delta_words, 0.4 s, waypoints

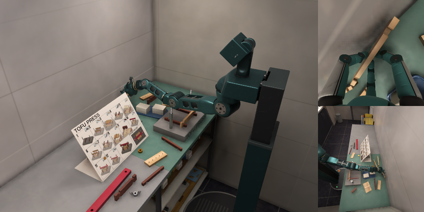R -245 945 1637, -44 84 33, 83 52 -22, 18, tips 0 -16 153, 16 9 153, -15 9 155. Base. Camera 1001, 0 53 85, 100 1 0

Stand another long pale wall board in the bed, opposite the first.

R up 37 close 16t500510496i492496496m504498498 B500500500
